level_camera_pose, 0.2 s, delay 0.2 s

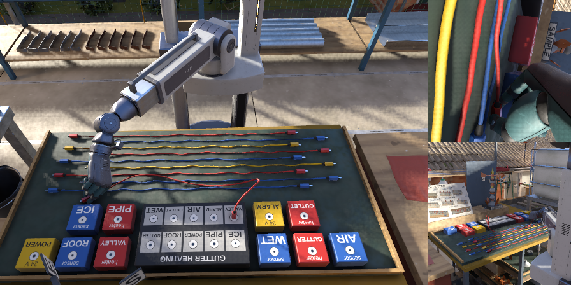R -394 821 473, -65 60 -47, 60 2 -80, 0, tips 14 41 121, 15 66 123, 6 36 85, -8 31 76, -18 32 68. Base. Camera 849, 0 77 64, 100 0 0
R402705368435560453560502420000t500500500i500500500m500500500r500500500l500500500 B500500500

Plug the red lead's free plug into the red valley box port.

R401705368435561454560503420000t506531482i506465486m500498495r500499495l502498494
